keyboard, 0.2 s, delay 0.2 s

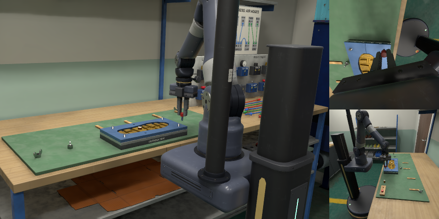R 90 349 1362, 1 100 0, 86 -1 -51, 16. Base. Camera 457, 1 24 97, 100 -4 0

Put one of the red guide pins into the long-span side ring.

> a42 s36 x8
